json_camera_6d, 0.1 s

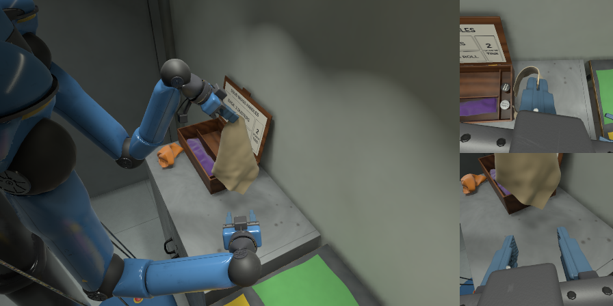R 32 186 830, 0 -28 96, 99 -10 -3, 55. L 8 -110 866, 65 39 65, 28 67 -69, 2. Base. Camera 880, 0 -76 -65
{"right": {"position": [0.032, 0.186, 0.830], "rotation": [-0.108, -0.956, -0.274, 0.994, -0.103, -0.033], "gripper": 0.055}, "left": {"position": [0.008, -0.110, 0.866], "rotation": [0.707, -0.629, -0.323, 0.282, 0.670, -0.687], "gripper": 0.002}, "base": [0.000, 0.000, 0.000]}

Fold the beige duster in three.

{"right": {"position": [0.029, 0.183, 0.829], "rotation": [-0.089, -0.951, -0.297, 0.996, -0.084, -0.032], "gripper": 0.055}, "left": {"position": [0.008, -0.111, 0.867], "rotation": [0.743, -0.517, -0.424, 0.176, 0.763, -0.622], "gripper": 0.001}, "base": [0.000, 0.000, 0.000]}
